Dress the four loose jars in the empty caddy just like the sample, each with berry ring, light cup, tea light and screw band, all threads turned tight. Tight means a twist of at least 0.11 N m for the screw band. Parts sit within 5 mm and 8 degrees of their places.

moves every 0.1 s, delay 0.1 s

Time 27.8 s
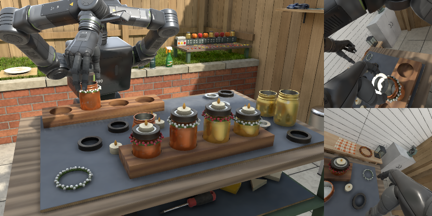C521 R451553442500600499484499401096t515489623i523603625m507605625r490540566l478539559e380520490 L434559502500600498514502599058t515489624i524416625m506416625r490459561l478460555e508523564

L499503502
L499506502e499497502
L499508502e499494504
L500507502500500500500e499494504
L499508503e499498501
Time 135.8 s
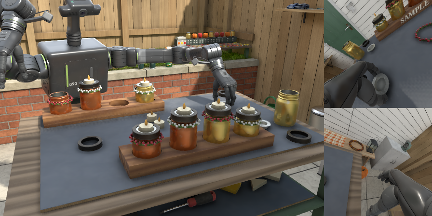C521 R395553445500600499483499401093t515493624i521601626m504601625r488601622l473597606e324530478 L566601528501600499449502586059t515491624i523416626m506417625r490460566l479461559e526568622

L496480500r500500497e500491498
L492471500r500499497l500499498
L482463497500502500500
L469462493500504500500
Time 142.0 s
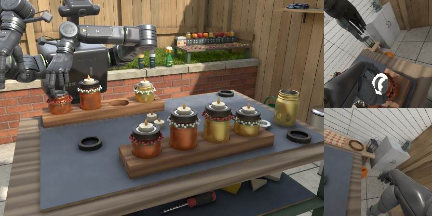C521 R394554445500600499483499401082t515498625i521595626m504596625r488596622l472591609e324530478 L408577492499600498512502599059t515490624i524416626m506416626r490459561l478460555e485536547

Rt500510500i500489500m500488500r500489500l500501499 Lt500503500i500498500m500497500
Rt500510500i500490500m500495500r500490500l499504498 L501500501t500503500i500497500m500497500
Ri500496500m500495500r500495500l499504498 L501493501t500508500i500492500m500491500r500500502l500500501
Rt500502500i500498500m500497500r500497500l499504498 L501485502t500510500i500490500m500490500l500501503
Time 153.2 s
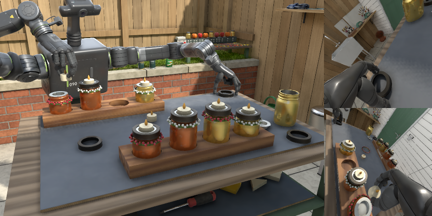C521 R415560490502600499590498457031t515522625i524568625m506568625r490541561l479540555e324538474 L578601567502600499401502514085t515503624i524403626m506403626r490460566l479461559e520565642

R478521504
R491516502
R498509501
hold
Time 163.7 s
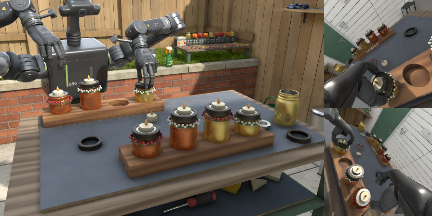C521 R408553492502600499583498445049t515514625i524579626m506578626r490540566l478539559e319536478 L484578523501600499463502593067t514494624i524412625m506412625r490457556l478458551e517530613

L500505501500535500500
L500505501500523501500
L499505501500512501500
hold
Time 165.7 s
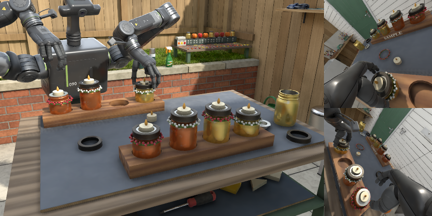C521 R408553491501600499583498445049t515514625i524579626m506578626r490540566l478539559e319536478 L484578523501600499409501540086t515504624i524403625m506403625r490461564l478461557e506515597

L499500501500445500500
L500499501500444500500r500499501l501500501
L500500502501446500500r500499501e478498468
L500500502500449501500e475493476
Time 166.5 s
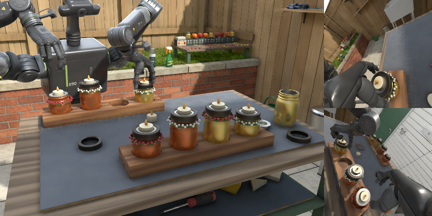C521 R408553491502600499583498445049t515514625i524579626m506578626r490540566l478539559e319535478 L484578523501600502447502415086t515504624i524403625m506403625r490460566l479461559e488509572

hold
L500499501
hold
hold
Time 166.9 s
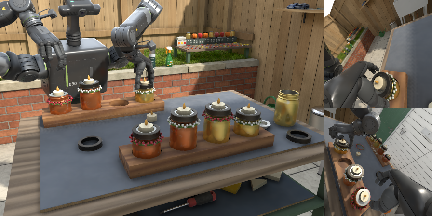C521 R408553491501600499583498445049t515514625i524579626m506578626r490540566l478539559e319535478 L484578523501600502455502411086t515504624i524403625m506403625r490460566l479461559e488510572

hold
Lt500494500i500505500m500505500
hold
Lt500495500i500505500m500505500
Lt500495500i500505500m500505500
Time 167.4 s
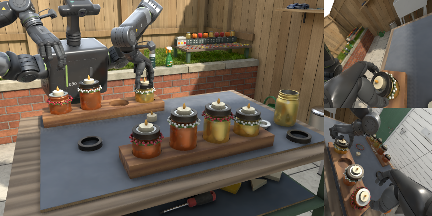C521 R408553491502600499583498445049t515514625i524579626m506578626r490540566l478539559e319535478 L484578523501600502455502411076t515498624i524407625m506407625r490460566l479461559e488510571

Lt500495500i500505500m500505500
Lt500498500i500505500m500505500
Li500501500m500501500
Lt501487500i499506500m500505499r500500499l500500499
Lt501474498i499511500m500511498r500500497l500500497
Lt502465496i499516500m500515498
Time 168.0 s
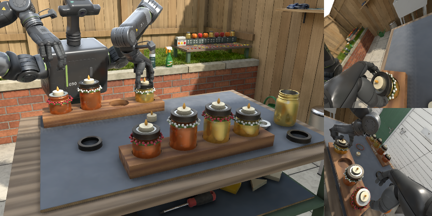C521 R408553491501600499583498445049t515514625i524579626m506578626r490540566l478539559e319535478 L484578523501600502455502411069t515496624i524412625m506412625r490460565l479461559e488510572

L500500502m500515498r500500497
L500502502t502466495i499518499m500517498r500500497l501499498
L500504502499503500500l501499498
L500505501500509500500r500500497l500499498
L500505501500520501500e500497505
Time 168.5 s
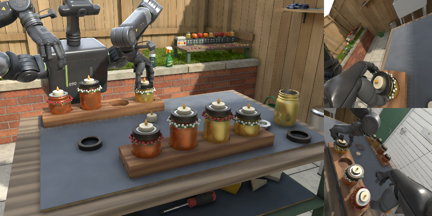C521 R408553491502600499583498445049t515514625i524579626m506578626r490540566l478539559e319535478 L484578523501600501454502411067t515494624i524413626m506412625r490460561l479460555e488510572

L501505501500533501500r500500497l500500498
L500505501500545500500
L500505501500551500500r500499498l500499498
L500505501500554501500e519500529
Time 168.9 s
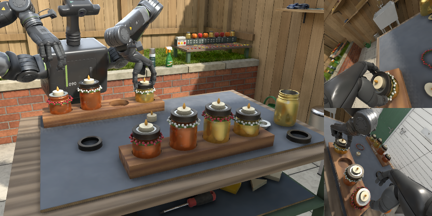C521 R408553491502600499583498445049t515514625i524579626m506578626r490540566l478539559e319535478 L484578523502600501421502438066t515494624i524413625m506412625r491460558l479459553e489508576

L500505501500556501500e523503535
L500505501500557500500t503466495r499499499l500499499e535517536
L499505501500557500500e542528538
L500505501500556501500e540533541
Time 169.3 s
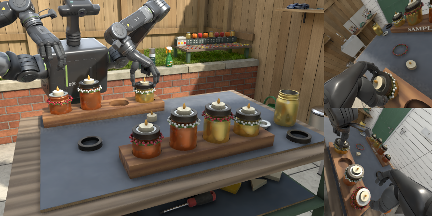C521 R408553492502600499583498445049t515514625i524579626m506578626r490540566l478539559e319536478 L484578523502600500401502511066t514494624i524413625m506412625r490459557l478458552e499510590

L499505501501555501500r500498499e535534544
L499505501501556500500e532538544
L499505501500556500500e528542541
L499505501500554501500e522540534
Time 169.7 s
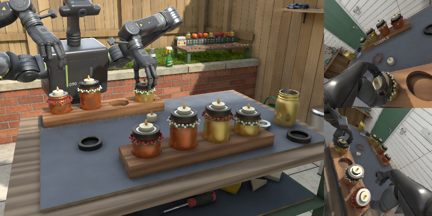C521 R408553492502600499583498445049t515514625i524579626m506578626r490540566l478539559e319536478 L484579523501600499437502578066t514494624i524413625m506412625r490457556l478458551e513523608

L499505501500550501500e516535524
L499505501500541500500e511527513
L499505501500528500500e507518506
L499505501500517500500
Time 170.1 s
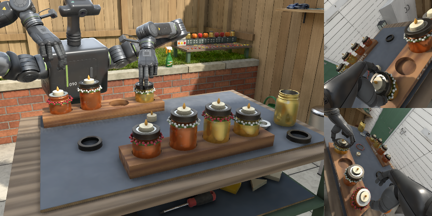C521 R408553492501600499583498445049t515514625i524579626m506578626r490540566l478539559e319536478 L484579523500600498500502600066t514494624i524413625m506412625r490457556l478458551e520536618

Lt505465495i498517499
hold
hold
L499502501t502482499i499509500m500509499
L500500501t499500500i501500500m500501500
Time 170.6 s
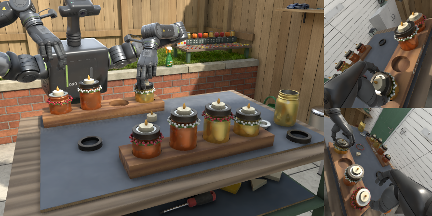C521 R408553492501600499583498445049t515514625i524579626m506578626r490540566l478539559e319536478 L484579523500600497515503599066t514494624i524413625m506412625r490457556l478458551e521539619

L500499501t500501500i500499500m500499500
Lt500501500i500498500m500498500
L499499501500494500500t500501500i500498500m500498500
L499500501500486500500t500502500i500498500m500497500
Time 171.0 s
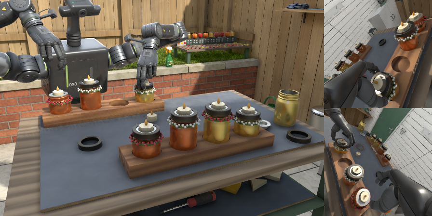C521 R408553491501600499583498445049t515514625i524579626m506578626r490540566l478539559e319536478 L484579523500600498515502599071t514497624i524411625m506411625r490457556l478458551e521539619

L499500501500473500500t500507500i500492500m500492500r500502504l501502502
L499499501500462500500t501506500m500493500r500501503l500501502e489474489
L499498500500452500500i499496500m500496500r500502507l500501504
L499498500500448500500r500500504l500501503
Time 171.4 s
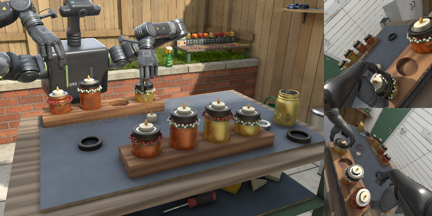C521 R408553491501600499583498445049t515514625i524579626m506578626r490540566l478539559e319536478 L484579523500600499480502598084t514503624i524404626m506404625r490458558l478459553e519533617

L500499500500445500500r500500504l501503504e473460459
L500499500500445500500r500500502l501501504
L500499500500443500500t500499500r500500502l501501503e465466452
L499500501500444500500r500500502
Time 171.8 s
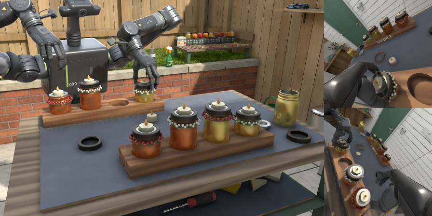C521 R408553491501600499583498445049t515514625i524579626m506578626r490540566l478539559e319536478 L484579523501600499419502558086t515504624i523403626m506403625r490459563l479461557e509518602

L499499501500445500500r500501501l500500501
L499500502501445500500r500501501e471490459
L500500501501445500500r500501501
L500499501500446500500
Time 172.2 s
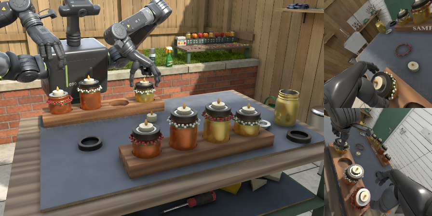C521 R408553491501600499583498445049t515514625i524579626m506578626r490540566l478539559e319536478 L484579523501600500402501483085t515503624i523403626m506403625r490459565l479461559e497510584

L500499501500449500500e486503474
L500499502500455500500
L500499502500466500500
L500500502500479500500
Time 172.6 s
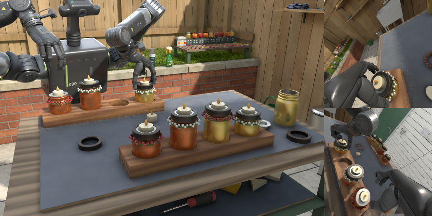C521 R408553491502600499583498445049t515514625i524579626m506578626r490540566l478539559e319535478 L484578523501600501438502422085t515503624i523403626m506403625r490460566l479461559e490511573

L501500501500490500500
hold
hold
hold
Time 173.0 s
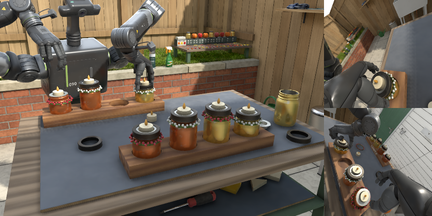C521 R408553491501600499583498445049t515514625i524579626m506578626r490540566l478539559e319536478 L484579523501600502455502411085t515503624i523403626m506403625r490460566l479461559e490512571

Lt500494500i500504500m500505500
hold
Lt500494500i500504500m500505500
Lt500494500i500504500m500505500
Lt500494500i500504500m500505500
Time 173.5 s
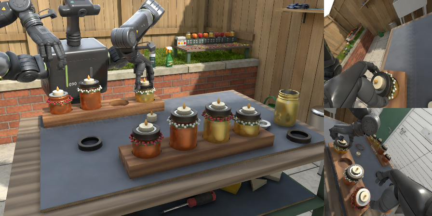C521 R408553491502600499583498445049t515514625i524579626m506578626r490540566l478539559e319536478 L484579523501600502455502411075t515497624i523407625m506408625r490460566l479461559e490512571

L500499502t500499500i500504500m500505500
Li501500500m501500500
Lt500487500i500505500m500505499r500500499l500500499
Lt501473498i499510500m500510499r500500497l500500497
Lt502464495i499516500m500516498l501500497
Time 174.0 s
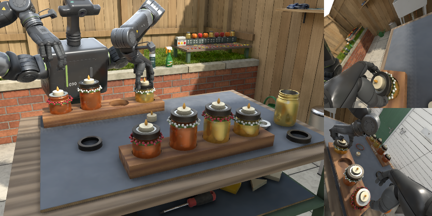C521 R408553491501600499583498445049t515514625i524579626m506578626r490540566l478539559e319536478 L484579523501600502454502411069t515495624i524411625m506411625r490460565l479461559e490512571

L500500501t502466495m500516498r500500497
L500502501t502466494i499518499m500518497r500500497l501499498
L500504502499503500500l501499498
L500504502499509500500r500500497l500500498
L500504501500520501500i498517499r500500497l500500498
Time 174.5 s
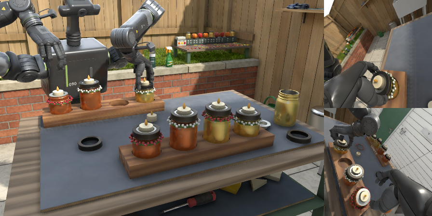C521 R408553491502600499583498445049t515514625i524579626m506578626r490540566l478539559e319535478 L484579523501600501453502412067t516493624i524412625m506411625r490460561l479460555e490512571

L501505501500533501500e504497510
L500505501500544501500t501466495r500499498l500499498e507495517
L500504501500552500500e512497523
L500504500500555500500e519501528
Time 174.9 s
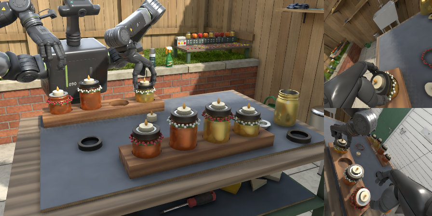C521 R408553491502600499583498445049t515514625i524579626m506578626r490540566l478539559e319536478 L484579523502600501422502438067t516493624i524412625m506411625r491460558l479460553e491510576

L500505500500556501500m500517498r499499499l500499499e524504534
L500505501500556501500
L499505501500557500500
L499505501500556500500t504465495r500499499e534525544
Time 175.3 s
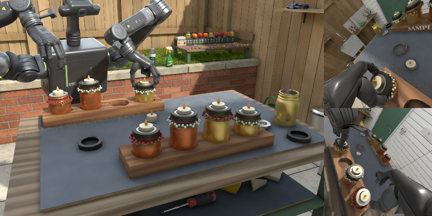C521 R408553492502600499583498445049t515514625i524579626m506578626r490540566l478539559e319536478 L484579523502600500401502510067t514494624i524412625m506411625r490459557l478459551e500511589

L499505501500557501500e533531547
L499505501500556501500e532537547
L499505501500557500500e528542541
L499505501500554500500e522540534
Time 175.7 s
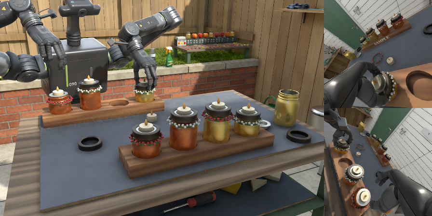C521 R408553492502600499583498445049t515514625i524579626m506578626r490540566l478539559e319536478 L484579523501600499437502578067t514493624i524412625m506411625r490458556l478459551e513523608

L499504501500551500500
L499504501500541500500
L498504501500529501500
L498504502500517501500
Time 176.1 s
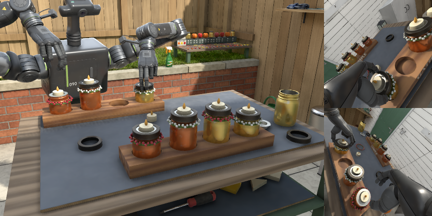C521 R408553491501600499583498445049t515514625i524579626m506578626r490540566l478539559e319536478 L484580523501600498500502600066t517493624i523411625m505412625r490458556l478459551e520536618

L498504502500508500500
Lt499466495r500499499
hold
hold
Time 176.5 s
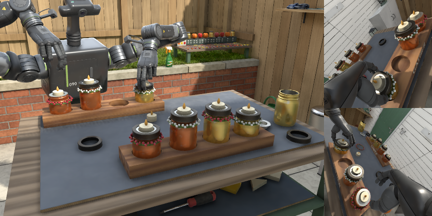C521 R408553491501600499583498445049t515514625i524579626m506578626r490540566l478539559e319536478 L484579523500600497515502599066t517493624i523411625m505412625r490458556l478459551e521539619

L498501502t499483499i500509500m500509499
L498498502t501500500i500500501m500501500r500501500
Lt501501500i500499500m500499500
Lt501501500i500499500m500499500
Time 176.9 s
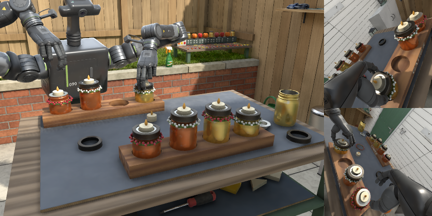C521 R408553491501600499583498445049t515514625i524579626m506578626r490540566l478539559e319536478 L484579523500600498515502599068t516494624i523411625m505411625r490457556l478459551e521539619

Lt500501500i500498500m500498500
L499498501t500502500i500497500m500498500
L500496500500498500500t499509500i500492500m501491500r500501502l500500502
L500493500500495500500t499508500i500494500r500501506l500501503
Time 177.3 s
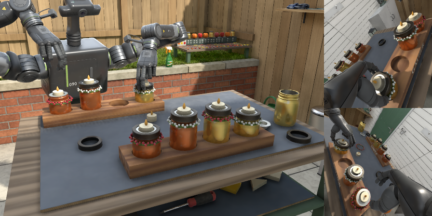C521 R408553491501600499583498445049t515514625i524579626m506578626r490540566l478539559e319536478 L484579523500600498515502599073t517496624i523408625m505408625r490458556l478459551e521539619

L500489501500490500500t499505500i500498500m501495500r500501505l500502506
L499485501500486500500t499500500m501501500e493484499
L499482501500484500500r500500502l500500503
L499480501500484500500m500502500r500500502l501500502
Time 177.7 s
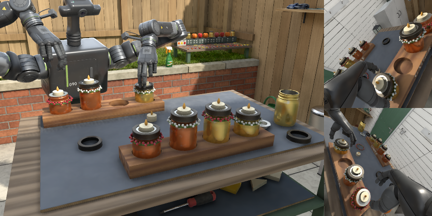C521 R408553491501600499583498445049t515514625i524579626m506578626r490540566l478539559e319536478 L484575523500600498503502600087t516504624i523403626m506401625r490459561l478461557e520535619

L499473501500490500500i501500500
L500465500500495500500r500500502
L500463501500496500500r500500502l500500501
L499465501500495500500
